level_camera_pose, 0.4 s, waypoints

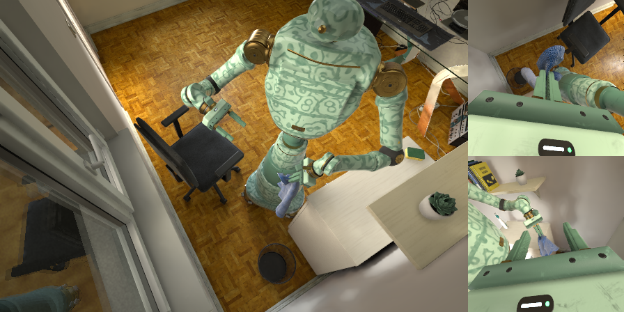R 2 831 539, 77 30 -57, -60 0 -80, 66. L 245 1093 454, -52 85 6, 12 1 99, 4. Camera 2236, -1 89 46, 100 1 0
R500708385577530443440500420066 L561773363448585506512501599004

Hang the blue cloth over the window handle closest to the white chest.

R503726382580534451448500415059 L542757364448585506513501599000
